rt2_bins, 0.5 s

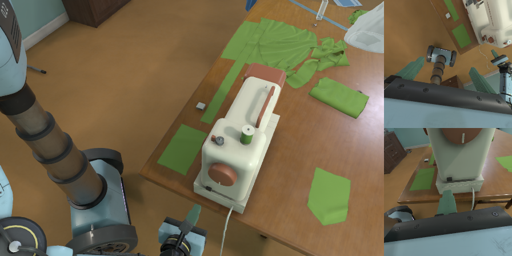R 425 -449 118, 60 69 -41, 77 -63 8, 0. L 420 -35 560, 0 0 -100, 0 -100 0, 110. Camera 343 -701 834, 18 58 -79, 95 -32 -2

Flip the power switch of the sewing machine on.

0 138 137 115 147 128 115 255 128 128 128 128 128 128 0
